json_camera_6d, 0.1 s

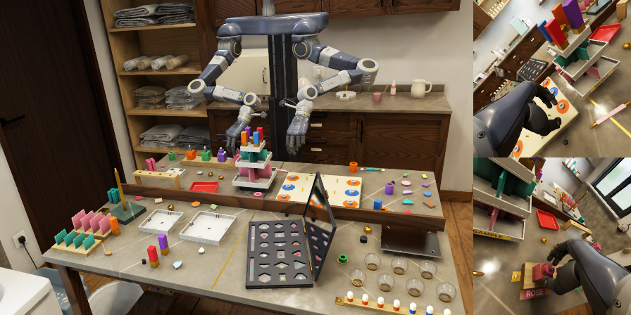R 5 -31 1721, 3 92 38, -74 28 -61, 31, tips 15 24 124, 24 71 126, 6 69 125, -9 40 61, -21 39 55. L 238 -32 1552, 8 92 38, 51 -36 78, 26, tips 15 -26 124, 23 -67 126, 6 -68 126, -10 -40 66, -21 -39 59. Base. Camera 752, -9 -91 -40
{"right": {"position": [0.005, -0.031, 1.721], "rotation": [0.672, 0.262, -0.693, -0.740, 0.277, -0.613], "gripper": 0.031, "thumb": [0.015, 0.024, 0.124], "index": [0.024, 0.071, 0.126], "middle": [0.006, 0.069, 0.125], "ring": [-0.009, 0.040, 0.061], "little": [-0.021, 0.039, 0.055]}, "left": {"position": [0.238, -0.032, 1.552], "rotation": [-0.854, -0.133, 0.502, 0.514, -0.364, 0.777], "gripper": 0.026, "thumb": [0.015, -0.026, 0.124], "index": [0.023, -0.067, 0.126], "middle": [0.006, -0.068, 0.126], "ring": [-0.010, -0.040, 0.066], "little": [-0.021, -0.039, 0.059]}, "base": [0.000, 0.000, 0.000]}

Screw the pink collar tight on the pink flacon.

{"right": {"position": [0.005, -0.032, 1.722], "rotation": [0.933, 0.086, -0.349, -0.355, 0.361, -0.862], "gripper": 0.021, "thumb": [0.015, 0.029, 0.124], "index": [0.023, 0.064, 0.126], "middle": [0.007, 0.066, 0.126], "ring": [-0.009, 0.040, 0.066], "little": [-0.021, 0.039, 0.060]}, "left": {"position": [0.238, -0.032, 1.552], "rotation": [-0.854, -0.133, 0.503, 0.514, -0.364, 0.777], "gripper": 0.026, "thumb": [0.015, -0.026, 0.125], "index": [0.023, -0.068, 0.126], "middle": [0.006, -0.068, 0.126], "ring": [-0.010, -0.040, 0.066], "little": [-0.020, -0.039, 0.059]}, "base": [0.000, 0.000, 0.000]}
